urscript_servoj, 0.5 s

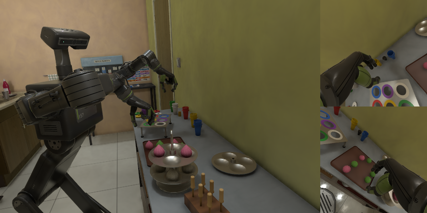R joints 106 23 -92 129 68 -76 80, 356 28 182, -1 0 -100, 86 51 -1, 50, tips 15 14 125, 24 79 125, 6 80 125, -10 41 66, -22 39 60. L joints 138 77 -112 122 79 -88 61, 420 358 271, 0 0 -100, -94 -34 0, 32, tips 15 -23 124, 24 -70 125, 6 -70 125, -10 -40 66, -22 -39 60. Torso joints 411. Base. Camera 645 -784 479, -23 94 -25, 97 22 -7
servoj([1.8521, 0.4077, -1.5993, 2.2465, 1.1930, -1.3278, 1.4026]) # right
rq_move(122) # right
set_thumb([0.015, 0.014, 0.125]) # right
set_index([0.024, 0.079, 0.125]) # right
set_middle([0.006, 0.080, 0.125]) # right
set_ring([-0.010, 0.041, 0.066]) # right
set_little([-0.022, 0.039, 0.060]) # right
servoj([2.4095, 1.3425, -1.9545, 2.1249, 1.3772, -1.5418, 1.0710]) # left
rq_move(171) # left
set_thumb([0.015, -0.023, 0.124]) # left
set_index([0.024, -0.070, 0.125]) # left
set_middle([0.006, -0.070, 0.125]) # left
set_ring([-0.010, -0.040, 0.066]) # left
set_little([-0.022, -0.039, 0.060]) # left
set_torso([0.411])
set_base([0.000, 0.000, 0.0000])

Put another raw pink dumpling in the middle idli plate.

servoj([1.8089, 0.3049, -1.5810, 2.0952, 1.2645, -1.1154, 1.0144]) # right
rq_move(121) # right
servoj([2.4112, 1.3413, -1.9531, 2.1244, 1.3791, -1.5437, 1.0711]) # left
set_base([0.000, 0.000, 0.0003])
